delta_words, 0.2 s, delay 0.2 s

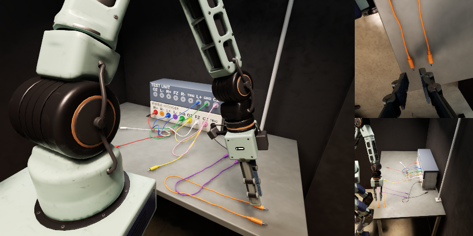R 209 353 354, 30 94 -16, 45 0 89, 26. Base. Camera 444, 1 39 92, 100 -3 0

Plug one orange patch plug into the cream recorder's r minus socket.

R right 1 down 4 near 13 cw 3
